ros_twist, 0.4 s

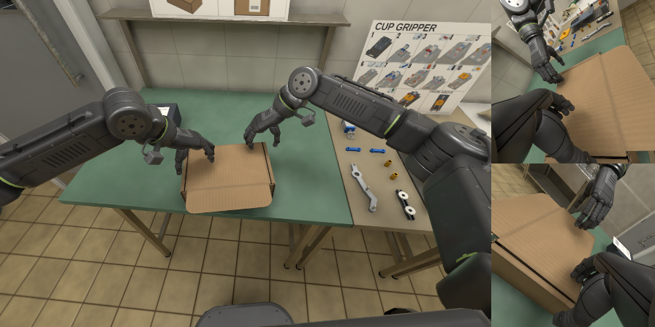R 541 -87 937, 0 -5 -100, 1 100 -5, 55, tips 12 6 105, 17 73 105, 3 73 105, -10 73 102, -23 75 92. L 462 97 960, -4 6 -100, -50 86 8, 74, tips 12 4 105, 18 -82 106, 4 -83 106, -10 -82 102, -23 -82 88. Base. Camera 131 -5 1359, 63 -5 -77, -7 -100 0

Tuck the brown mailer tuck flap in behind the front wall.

right_twist: {linear: {x: 0.045, y: -0.033, z: 0.002}, angular: {x: 0.00, y: 0.01, z: -0.05}}
right_gripper: {position: 0.056}
right_thumb: {thumb_x: 0.000, thumb_y: 0.000, thumb_z: 0.000}
right_index: {index_x: 0.001, index_y: 0.000, index_z: 0.003}
right_middle: {middle_x: 0.000, middle_y: 0.000, middle_z: 0.000}
right_ring: {ring_x: 0.000, ring_y: 0.000, ring_z: 0.000}
right_little: {little_x: 0.000, little_y: 0.000, little_z: 0.000}
left_twist: {linear: {x: -0.001, y: -0.001, z: 0.000}, angular: {x: 0.00, y: 0.00, z: 0.00}}
left_gripper: {position: 0.074}
left_thumb: {thumb_x: 0.000, thumb_y: 0.000, thumb_z: 0.000}
left_index: {index_x: 0.000, index_y: 0.000, index_z: 0.000}
left_middle: {middle_x: 0.000, middle_y: 0.000, middle_z: 0.000}
left_ring: {ring_x: 0.000, ring_y: 0.000, ring_z: 0.000}
left_little: {little_x: 0.000, little_y: 0.000, little_z: 0.000}
cmd_vel: {linear: {x: -0.046, y: 0.000}, angular: {z: 0.055}}
